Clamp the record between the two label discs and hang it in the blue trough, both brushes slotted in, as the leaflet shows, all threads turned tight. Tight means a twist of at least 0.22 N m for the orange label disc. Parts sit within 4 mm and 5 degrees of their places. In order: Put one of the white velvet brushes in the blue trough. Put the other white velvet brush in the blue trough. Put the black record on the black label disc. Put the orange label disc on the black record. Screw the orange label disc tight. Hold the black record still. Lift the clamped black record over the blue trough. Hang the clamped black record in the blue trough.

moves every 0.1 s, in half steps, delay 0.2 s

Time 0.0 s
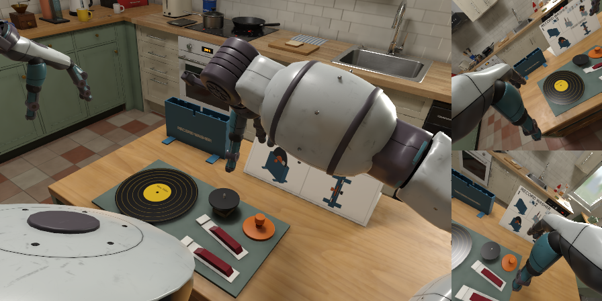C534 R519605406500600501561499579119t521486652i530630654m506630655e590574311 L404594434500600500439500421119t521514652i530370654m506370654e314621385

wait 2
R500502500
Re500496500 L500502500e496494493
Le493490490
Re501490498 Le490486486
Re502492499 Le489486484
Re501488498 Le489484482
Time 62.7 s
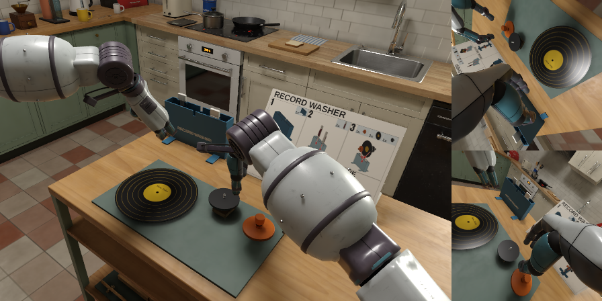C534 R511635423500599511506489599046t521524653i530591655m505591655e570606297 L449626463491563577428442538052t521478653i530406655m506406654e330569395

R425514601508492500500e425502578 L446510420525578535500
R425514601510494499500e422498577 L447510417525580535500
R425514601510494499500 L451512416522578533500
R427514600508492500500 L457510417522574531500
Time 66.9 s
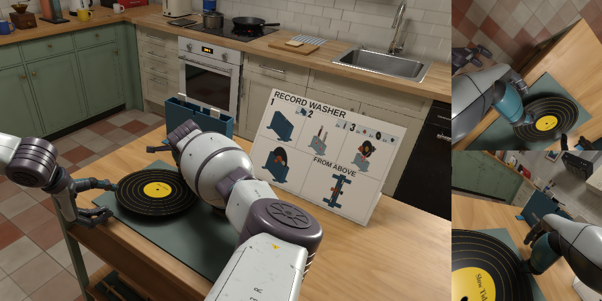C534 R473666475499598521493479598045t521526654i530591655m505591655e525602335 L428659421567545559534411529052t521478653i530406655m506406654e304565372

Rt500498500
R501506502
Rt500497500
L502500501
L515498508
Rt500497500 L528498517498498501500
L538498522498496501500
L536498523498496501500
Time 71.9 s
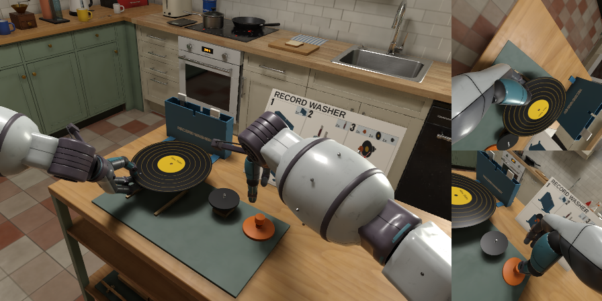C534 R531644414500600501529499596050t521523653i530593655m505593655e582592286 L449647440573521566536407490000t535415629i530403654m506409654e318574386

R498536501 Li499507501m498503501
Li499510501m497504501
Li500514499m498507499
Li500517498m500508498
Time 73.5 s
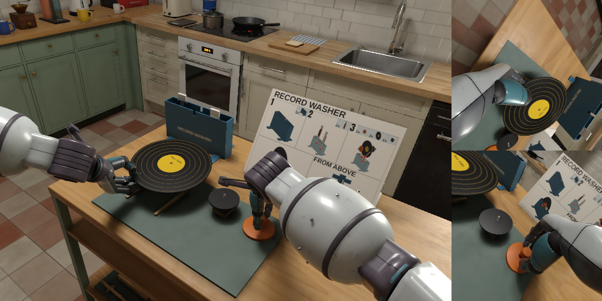C534 R532662412500600499529501596028t522531653i530579655m506580655e580600285 L449647440573521566536407489000t535413628i531402654m505408655e318574386

Rt499500500i500498499m500494499 Lm501505499
Rm500494500 Lm500508498
Rm500495500 Lm500510497
Rt501504499i500497499m500500499 Lm499511496
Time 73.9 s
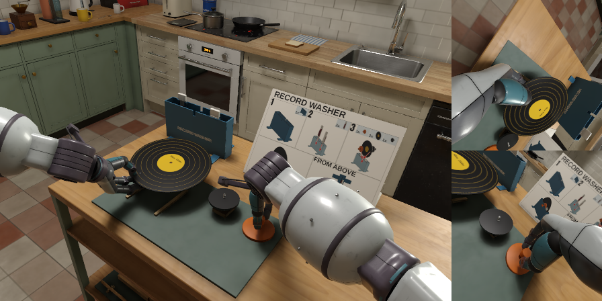C534 R532662412500600499529500596021t521532654i530575655m506573655e580600285 L449647440573521566536407489000t535413628i531402654m506408655e318574386

Rt501509499i500495499m500500499
Rt501512498i500493499m501499499
Rt501510498m501498499
Rt501510498i499493498m500497499
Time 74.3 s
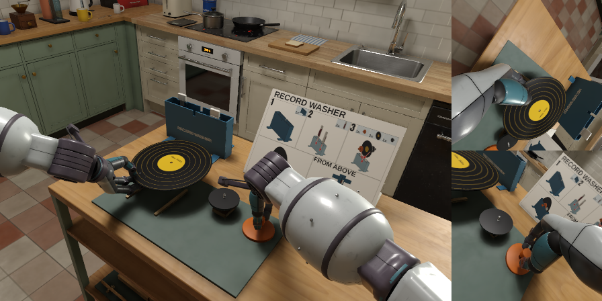C534 R532662412500600499529501596020t521533653i530574655m505572654e580600285 L449647440573521566536407489000t535413628i531402654m505411654e318574386

R500502500m500496498
hold
hold
R500478500 L498500501
R500452500 L498502501501500498500
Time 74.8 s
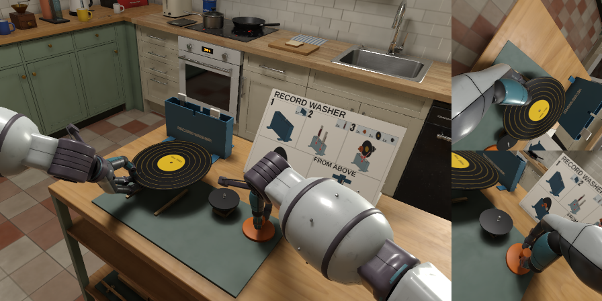C534 R532662412500600500529500596019t521534653i530574655m506572654e580600285 L449647440573521566536407489000t535413628i531401654m505411654e318574386

R498422499 L498502501501500496500
R493408496e512454507 L498504501501500496500
R486404494t501512498i500492498e511450509 L498502501501500496500
R479412493500500500500t501513497i500491497e507456510 L499502498
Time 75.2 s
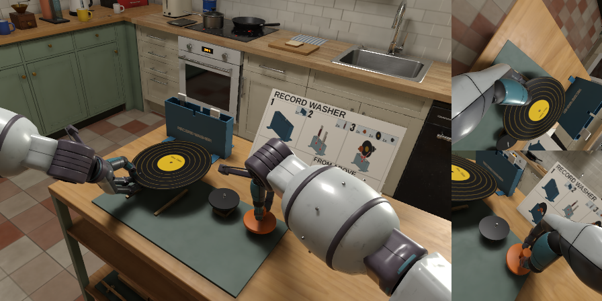C534 R532648412500600500529500596019t521534653i530574655m506572654e582594285 L449648441573519566534407489000t535413628i531401654m505411654e318574385

R477430494e503468512 L499502498501502498500
R482448495m500496498e501476510 L500504500
R491474496t502513497e500486506 L498502501499500498500
hold
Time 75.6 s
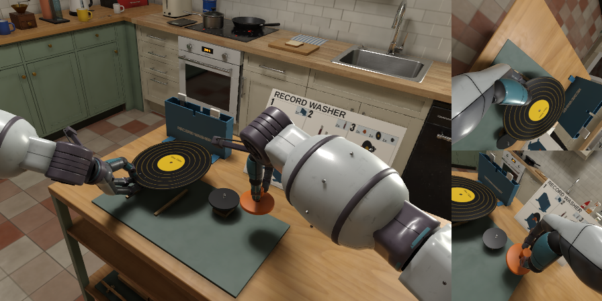C534 R527633410500600500529500596018t521534654i530574655m506572654e583587287 L449648440574518565533406488000t535413628i531401654m505411654e317574385

hold
hold
R500498500
L500500500
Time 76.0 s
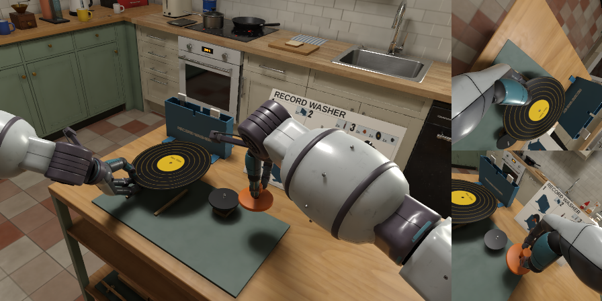C534 R527632410500600500529500596018t521534654i530574655m505572654e583586288 L449648440574518565532406489000t535413628i531401654m505411654e317574385

hold
hold
L523500485
R500500500 L546500470501502502500
L565500458501502504500
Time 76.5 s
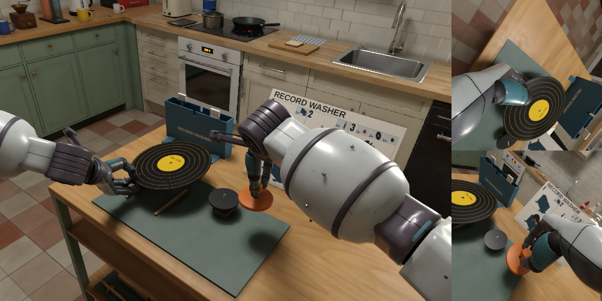C534 R527632410500600500529500596018t521534654i530574655m505572654e583586288 L449648440573518565533406489000t535413628i531401654m505411654e318574385

L575500456500502506500e563528544
L579500450500502506500e574528547
L579500450499502504500
L579500448501502504500
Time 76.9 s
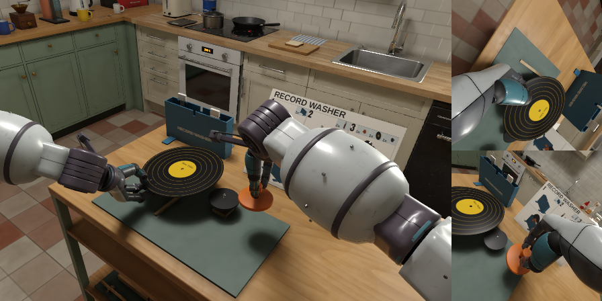C534 R527632410500600500529500596018t521534654i530574655m505572654e583586288 L462649432574521564536407489000t535413628i531401654m505411654e331580394

L577502449501502504500
L577500451499502504500
L572500454499502504500
L558504464501502504500
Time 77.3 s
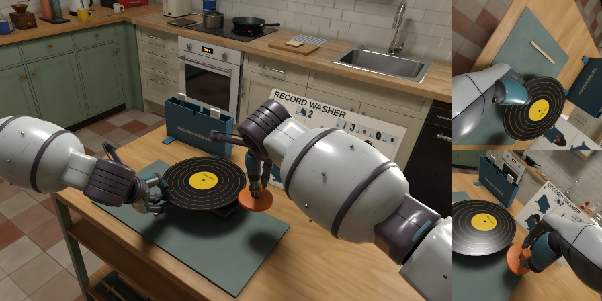C534 R527632410500600500529500596018t521534654i530574655m505572654e583586288 L478649421574523563539409488000t535413628i531401654m505411654e348587402

L540506474501502502500e553514516
L519504486
hold
hold
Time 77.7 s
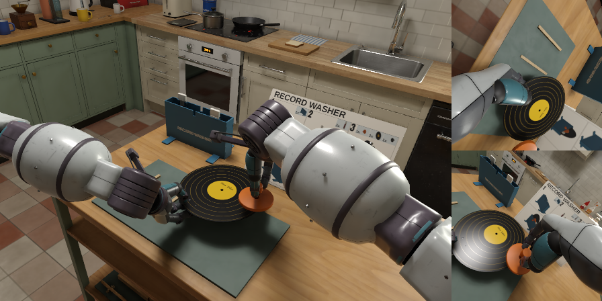C534 R527632410500600500529500596018t521534654i530574655m505572654e583586288 L489650414574526562541410488000t535413628i531401654m505411654e359591405

hold
L502500499
L502500499
hold
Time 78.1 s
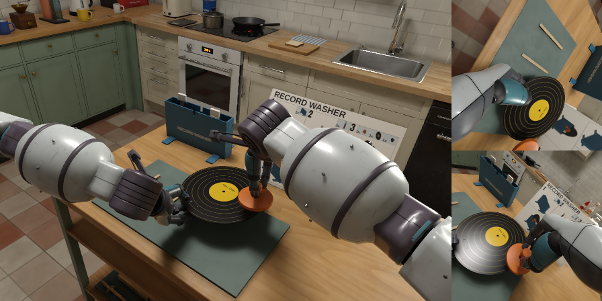C534 R527632410500600500529500596018t521534654i530574655m505572654e583586288 L489650414574526562541410488000t535413628i531401654m505411654e359591405

hold
L500502500502500501500
L502504501503500503500
L502508499
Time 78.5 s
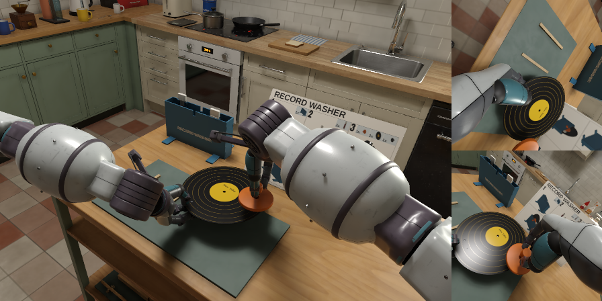C534 R527632410500600500529500596018t521534654i530574655m505572654e583586288 L489650414574526562541410488000t535413628i531401654m505411654e359591405

L502508499
L501508498
L502504499
hold
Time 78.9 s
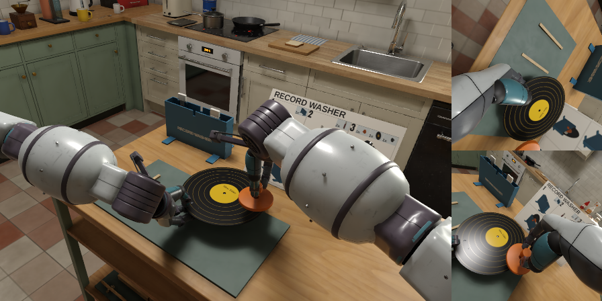C534 R527632410500600500529500596018t521534654i530574655m505572654e583586288 L490652414574526562543410487000t535413628i531401654m505411654e361592406

L501502504
L499502504
L496500501
L495500497
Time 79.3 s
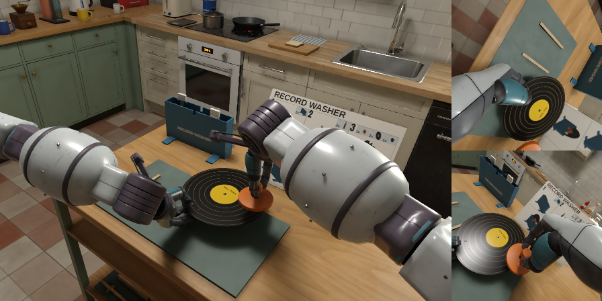C534 R527632410500600500529500596018t521534654i530574655m505572654e583586288 L490652414574526562543410487000t535413628i531401654m505411654e361592406

L496500495
L499504498498500501500
L502506501497500503500
L503508503
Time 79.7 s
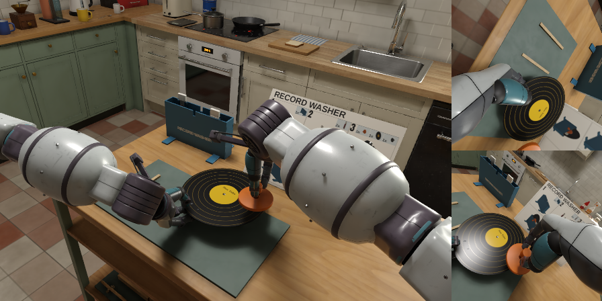C534 R527632410500600500529500596018t521534654i530574655m505572654e583586288 L490652414574526562543410487000t535413628i531401654m505411654e360592405

L502508501499500502500
L502508501499500502500
L503504503
L501502502
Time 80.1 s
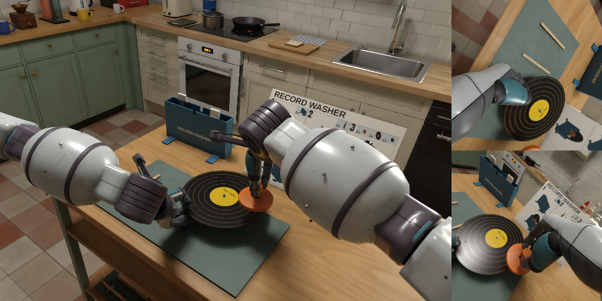C534 R527632410500600500529500596018t521534654i530574655m505572654e583586288 L490654414573529561545411489000t535413628i531401654m505411654e362592406

hold
L497500497
L497500497
L497502497
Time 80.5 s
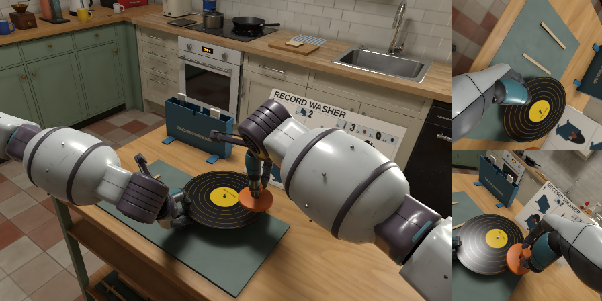C534 R527632410500600500529500596018t521534654i530574655m505572654e583586288 L490655414573530561545411489000t535413628i531401654m505411654e362592406

L497502497
L501502496
hold
L504502501
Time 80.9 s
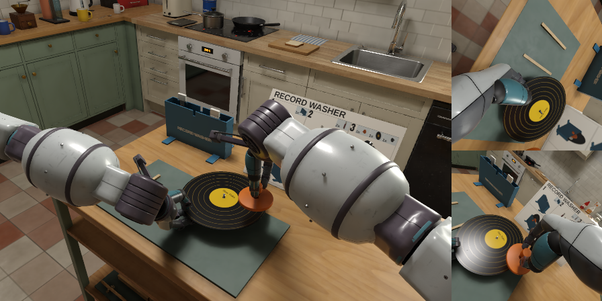C534 R527632410500600500529500596018t521534654i530574655m505572654e583586288 L490655414573530561545411489000t535413628i531401654m505411654e361593406

hold
L503500503
hold
Rt503513497m501497499 L501498502
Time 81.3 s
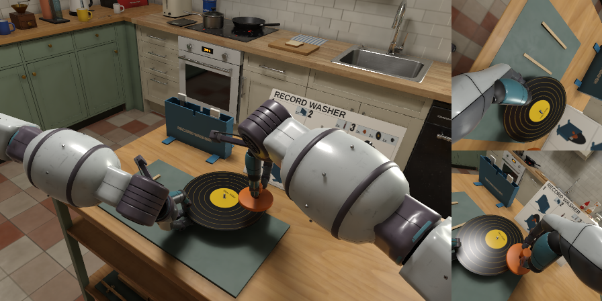C534 R527632410500600500529500596018t521534654i530574655m505572654e583586288 L490656414573530561545411489000t535413628i531401654m505412654e362593406

L498498499
hold
hold
hold
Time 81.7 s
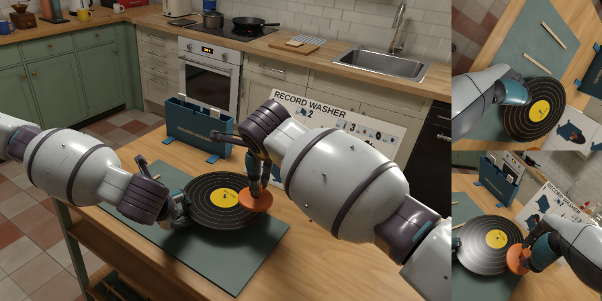C534 R527632410500600500529500596018t522534654i530574655m506572654e583586288 L490655414573530561545411489000t535413628i531401654m505412654e362593406

R493500506 Lt499497497i500505499m501499500
R487502514 Lt500499500i500501500m500501500
R479504521 Lt500501500i500499500m499500500
R476504524 L498502501m499500500
R473504529 L495504497t500501500i500499500m500499500
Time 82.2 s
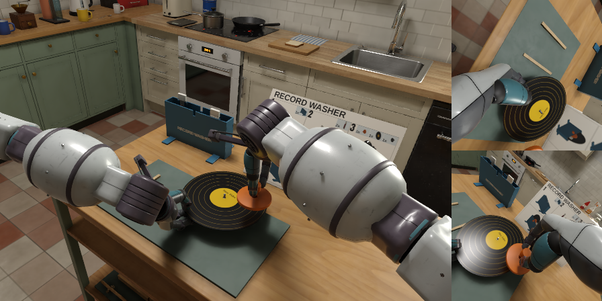C534 R526632412500600500529500596018t522534654i530574655m506572654e581586290 L490655414573530561545411489000t535413628i530400654m505410654e362593406

R472504531 L489504491t501504503i500499500m501498500
R466506535e476500538 L478502481t498527517i500495500m501495500
R463506538e472498539 L469500473t494543521i500492500m501492500
R461506538e470500540 L465500473496498499500t492545518
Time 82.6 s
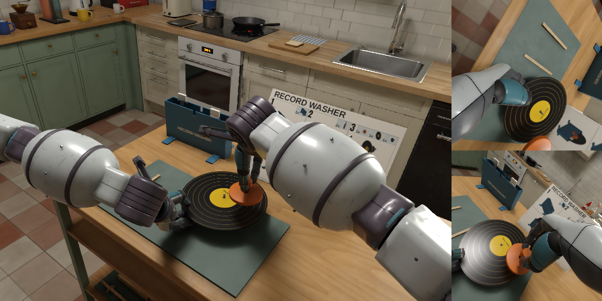C534 R520633418500600500529500596018t522534654i530574655m506572654e576587298 L489656413573530561545411489000t536417630i531399654m505409654e360593405

R464506540502500501500e467502539 L467498474493498498500t492534510i499497500
R467508537 L475500480486494496500t493524504i499501500m501500500
R472508531 L482496489479492492500t493515501i500502500m500502500
R478514523 L487496491472490489500t496509500i500503500
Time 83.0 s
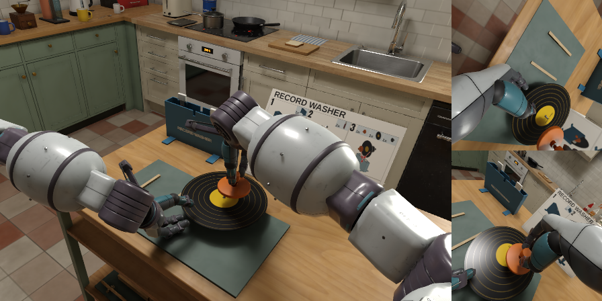C534 R512635426499600500529500596018t522534654i530574655m506572654e570587306 L482656407573531561544411493049t527467652i530392654m506402654e354592403

R484522515 L487496489468490489500i500503500m500502500
R492522507 L488496489470492490500i500503500
R498520501 L490496493475492493500t499501500i500503500
R502518499 L492496494482494495500i500503500
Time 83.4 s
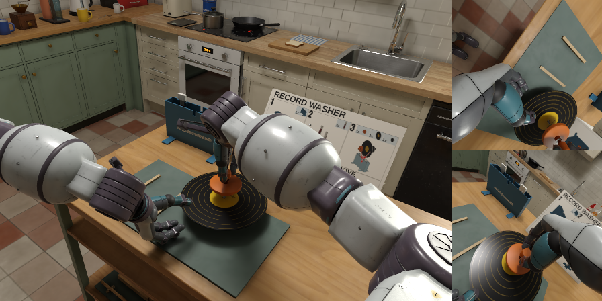C534 R508639431499600500529500596018t522534654i530574655m506572654e566590309 L479656405571538560537408514058t522478653i530395654m506404654e348589401

R502514499 L495496497486496496500i500503500
R500508500 Li500503500
Li500503500
Li500503500
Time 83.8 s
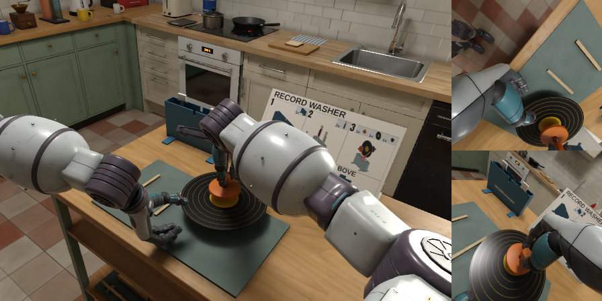C534 R508642430499600500529500596018t522534654i530574655m506572654e566592309 L477655404570542558533409527057t522479653i530399654m506404654e345587400

Li500503500
Li500503500
Li500503500
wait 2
R500502500498500501500
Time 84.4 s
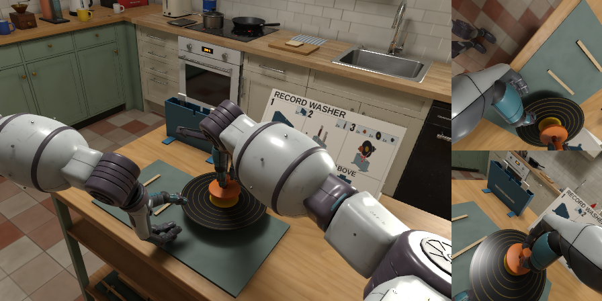C534 R508642431499600500529500596018t522534654i530574655m506572654e566592309 L477655404570542558533409527054t521479653i530405654m506404654e345587400

R502506499497500503500
R504508501497500505500
R506510500498500507500
R504510499
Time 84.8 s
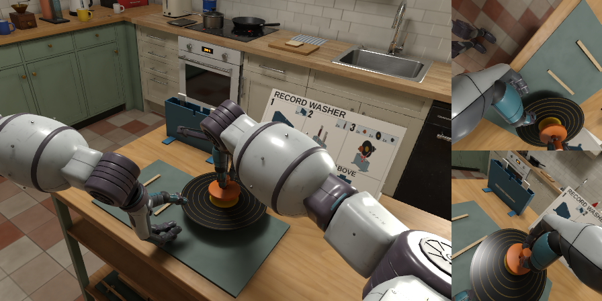C534 R508643430497600499529502596018t522534654i530574655m506572654e566592309 L477655404570542558533409527054t521479653i530405654m506404654e345587400

R502510499499500502500
R500508500
R500508500
R499510498e504500499
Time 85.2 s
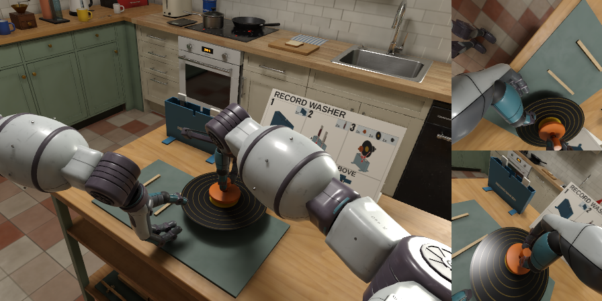C534 R509645430495600498529503596018t522534654i530574655m506572654e566594308 L477655404570542558533409527054t521479653i530405654m506404654e345587400

R500512500e504500499
R500510500
R500508500
R500510500
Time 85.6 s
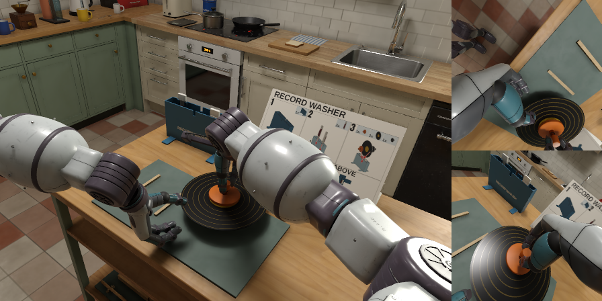C534 R509648430495600498529503596018t522534654i530574655m506572654e566594308 L477655404570542558533409527054t521479653i530405654m506404654e345587401

R500512500
R500500500 L500500500
hold
hold
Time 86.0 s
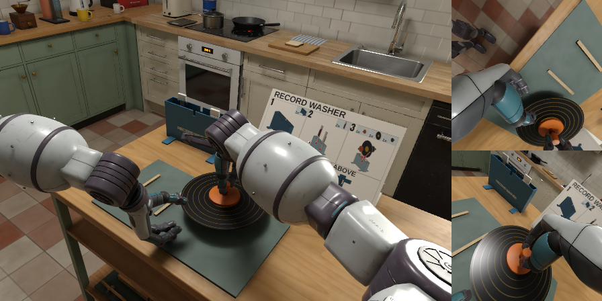C534 R508648430495600498529503596018t522534654i530574655m506572654e566595308 L477655404570542558533409527054t521479653i530405654m506404654e345587401

hold
hold
hold
R500502500t501510498i499494498m500498499 Lt500499500i500501500m500502500
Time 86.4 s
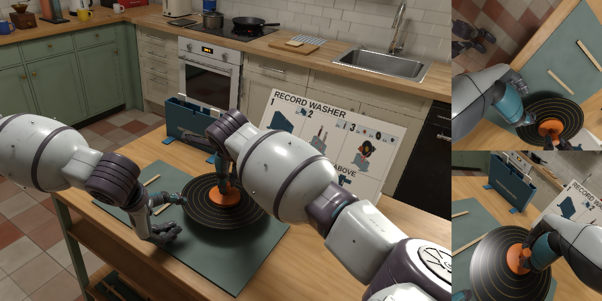C534 R508648430495600498529503596018t522534654i530574655m506572654e566595308 L477655404570542558533409527054t521479653i530405654m506404654e345587401

R499504498t500503500i500498500m500499500 Lt500496500i500505500m500505500
R501508498t500499500i500501500m500501500 Lt500492500i500508500m500508500
R501514496 Lt500490500i500510500m500510500
R498518494503490495500t500499500i500501500m500502500 Lt500490500i500509500m500510500
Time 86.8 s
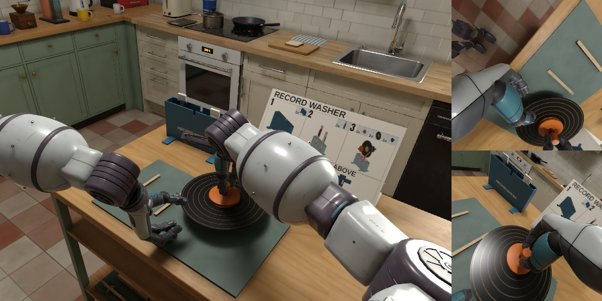C534 R508648430495600498529503596020t522533654i530575655m506572654e566595308 L477655404570542558533409527045t522475653i530409654m506409654e345587401

R496518495506474492500i500501500 Li500504500m500505500
R499510496504452493500t500497500i500503500m500504500e522476483 Lt500499500i500503500m500503500
R499504498501434498500t500495499i500510499m500510500e527462484 Lt500498500
R502496499502424501500t500493499i500512499m500513500 Lt500497499i500503499m500502499
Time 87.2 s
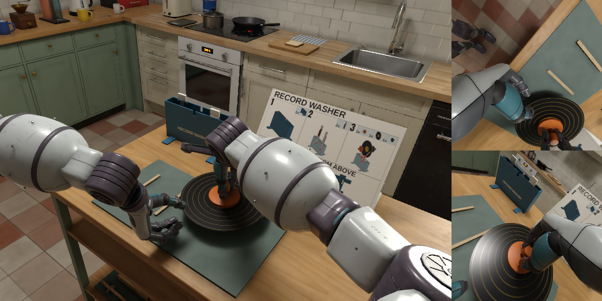C534 R508652429500600500512500599024t522531654i530577655m506574654e568595306 L477655404570542558533409527028t522466653i530417654m506418654e345587401

R502500499501426504500t500491499i499512499m500514500 Lt500500501i500501500m500501500
R502498501501430504500t500492500i499509500m500511500 Lt500499500
R501496504501430502500t500496500 Lt500493499i500504500m500502500
R499498502501430502500t500500501 Lt500499500i500499500m500499500
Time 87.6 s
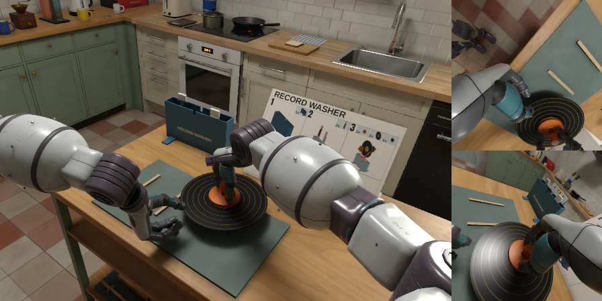C534 R508652429500600500461500592049t521522653i530591654m506590654e571590304 L477655404570542558533409527026t522466653i530419654m506419654e345587401

R499496502499430502500t500502500 Li500499500
R501498502499428502500e463510538
R499500502499424502500e454496551
R499498502500420500500 Lt500501500
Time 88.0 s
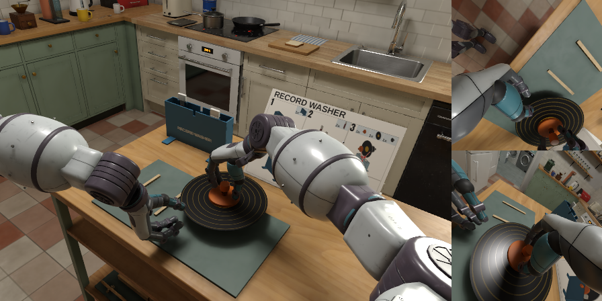C534 R508652429500600500421500561051t521522653i529593654m506593654e566593309 L477655404570542558533409527025t521464653i530419654m506418654e345587401

R499496502500412500500
R499498502498404501500e400480587
R499500502498400499500
R497502503499400498500
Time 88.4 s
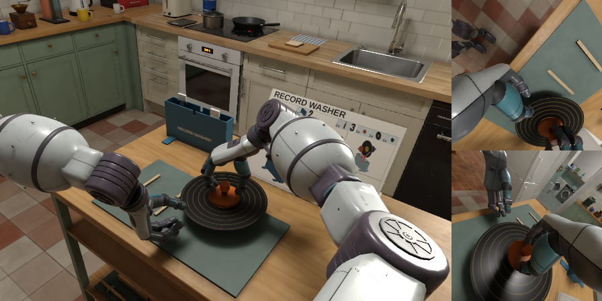C534 R509652429499600501400499504051t522522653i529593654m506593654e552592323 L477655404570542558533409527025t521465653i530419654m506418654e345587401

R496506501498410499500
R496508501497474497500e451472533
R498512499496550495500
R508512493497594497500
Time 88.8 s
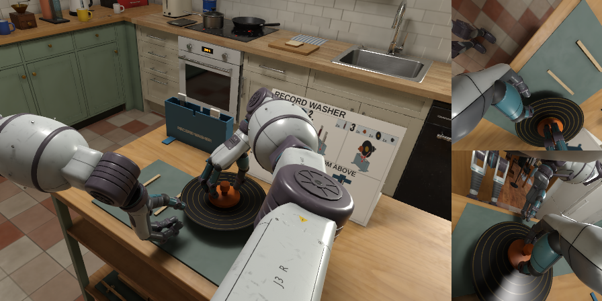C534 R507653430498600501411499454051t521522653i529594654m506593654e531586337 L477655404570542558533409527026t521465653i530419654m506418654e345587401

R506510492499604502500i500499500
R505510496501600502500i501501500e615526406
R500510500501594502500t501503500i500498500e596510416
R500510500501586502500t501506500i500495500m500498500e579496427
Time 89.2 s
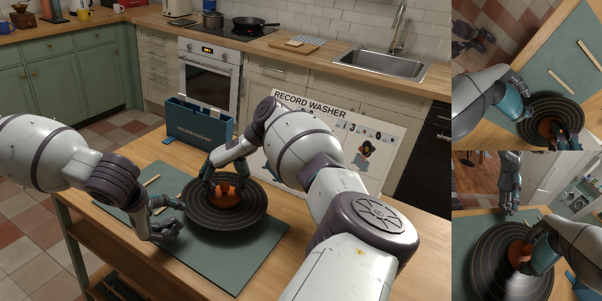C534 R508653429501600500402501520051t520523653i530594654m506594654e555590320 L478655403570542558533409527026t521465653i530419654m506418654e345587400

R499510498501578504500t501508499i500494500m500498500e562488442
R501510498502570501500m500498500
R501510498502566501500t501504500i500498500
R501510498500564500500t501500500e526478476
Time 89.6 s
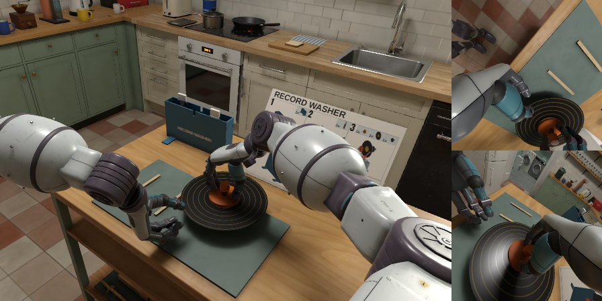C534 R508653429500600500428500570044t521528652i530592654m506592654e568586309 L477655404570542558533409527026t521465653i530419654m506418654e345587401

R502510499500564500500t500497501i499500500m500501500e516486483
R502510499499564498500
R501510498499564498500t500496500
R501512498499568498500t500496500i500501500
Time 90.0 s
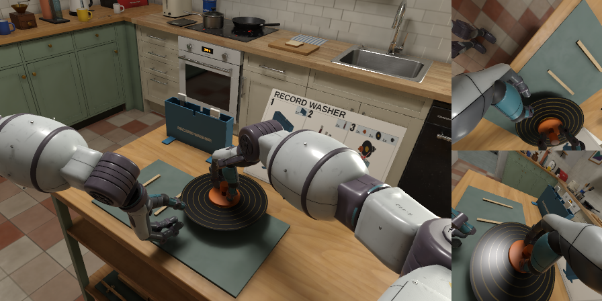C534 R508653429499600500466500594043t521528653i530591654m506592654e572582306 L477655404570542558533409527026t521465653i530419654m506418654e345587401

R502510499499572498500
R502510499499580498500e476518526
R501510502497592497500e460518541
R501510502497600497500t500497501e443520556
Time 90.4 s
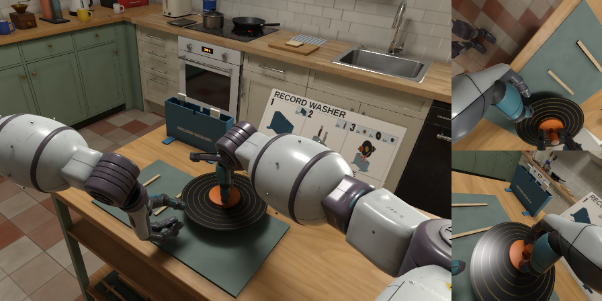C534 R508653429498600501516500599045t521526652i530592654m506592654e570584307 L477655404570542558533409527026t521465653i530419654m506418654e345587401

R501510502497606497500e427522565
R500510500497610497500m500501501e416526570
R500510500497610497500e405528573
R498510501497610497500e396530572
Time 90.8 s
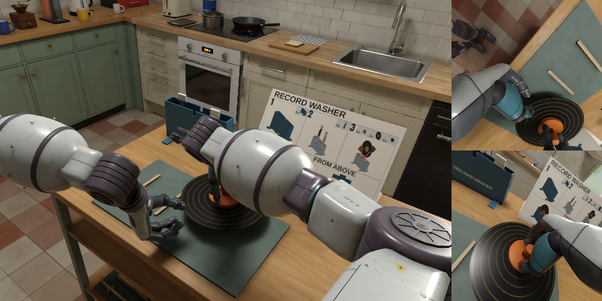C534 R508653429498600501578501562046t522525653i530591654m506592654e557589319 L477655404570542558533409527026t521465653i530419654m506418654e345587401

R498510501495610497500e391514569
R498510501495594497500e408486562
R498510501495554497500e445480539
R500508500497518497500
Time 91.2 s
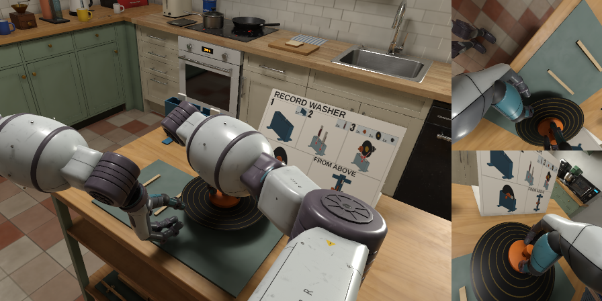C534 R508653429498600501600502493047t521525653i530592654m506592654e539590332 L477655404570542558533409527026t521465653i530419654m506418654e345587401

hold
hold
hold
hold
